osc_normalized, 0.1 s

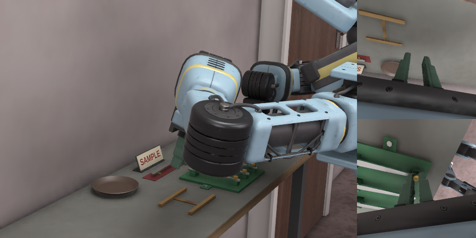R 395 -54 39, 0 0 -100, -88 -47 0, 11. L 418 298 141, 29 4 -96, 0 100 4, 24. Base. Camera -168 1343 570, 48 -84 -27, -87 -50 3

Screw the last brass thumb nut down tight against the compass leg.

[0.000, 0.000, 0.000, 0.000, 0.000, 0.000, 1.00, 0.000, 0.000, 0.000, 0.000, 0.000, 0.000, 0.57, 0.000, 0.000, 0.000]
